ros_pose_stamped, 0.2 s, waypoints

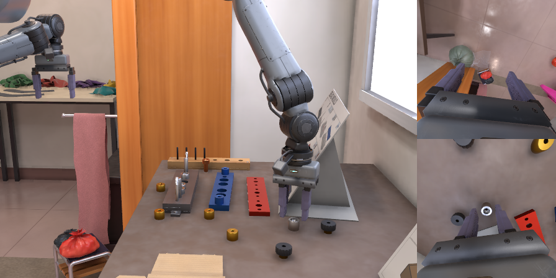R -21 -730 43, 0 0 -100, 45 89 0, 40. L 457 -76 249, 0 0 -100, 0 100 0, 94. Base. Camera -973 -480 466, 97 -5 -25, -5 -100 0
right_pose: {position: {x: -0.0213, y: -0.7300, z: 0.0428}, orientation: {x: -0.230, y: -0.973, z: -0.001, w: 0.000}}
right_gripper: {position: 0.0397}
left_pose: {position: {x: 0.4570, y: -0.0756, z: 0.2488}, orientation: {x: 0.000, y: 1.000, z: 0.000, w: 0.000}}
left_gripper: {position: 0.0940}
base: {forward: 0.0000, left: 0.0000, turn_left: 0.000}

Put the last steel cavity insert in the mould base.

right_pose: {position: {x: -0.0224, y: -0.7301, z: 0.0267}, orientation: {x: -0.230, y: -0.973, z: -0.001, w: 0.001}}
left_pose: {position: {x: 0.4568, y: -0.0756, z: 0.2490}, orientation: {x: 0.000, y: 1.000, z: 0.000, w: 0.000}}
base: {forward: 0.0001, left: 0.0000, turn_left: 0.000}
